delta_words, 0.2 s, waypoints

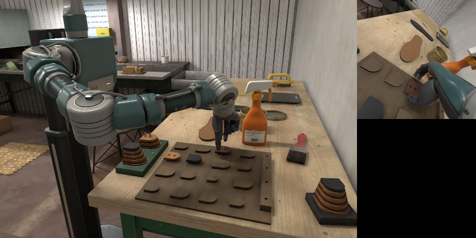R 124 369 770, 0 100 -1, 33 0 94, 54, tips 15 12 124, 23 82 125, 6 81 125, -10 40 66, -22 39 60. Camera 1314, -1 35 94, 100 3 0

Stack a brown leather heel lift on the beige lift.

R down 16 tipaway 0 close 5t500503500i500498500m500498500r500500500l500500500
